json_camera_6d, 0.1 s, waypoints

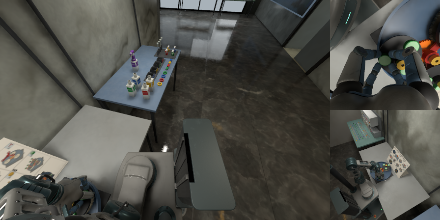R -368 381 493, 0 62 79, -100 -1 0, 35, tips 0 -27 157, 27 0 157, 0 27 157, -27 0 157. Base. Head -90 52. Camera 744, 0 -62 -79
{"arm": {"position": [-0.368, 0.381, 0.493], "rotation": [-0.006, 0.785, -0.619, -1.000, -0.007, 0.002], "gripper": 0.035, "thumb": [0.000, -0.027, 0.157], "index": [0.027, 0.000, 0.157], "middle": [0.000, 0.027, 0.157], "ring": [-0.027, 0.000, 0.157]}, "base": [0.000, 0.000, 0.000], "head": [-1.569, 0.906]}

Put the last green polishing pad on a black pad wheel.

{"arm": {"position": [-0.368, 0.375, 0.488], "rotation": [-0.007, 0.786, -0.619, -1.000, -0.007, 0.002], "gripper": 0.040, "thumb": [0.000, -0.029, 0.157], "index": [0.028, 0.000, 0.157], "middle": [0.000, 0.028, 0.157], "ring": [-0.028, 0.000, 0.157]}, "base": [0.000, 0.000, -0.001], "head": [-1.567, 0.906]}
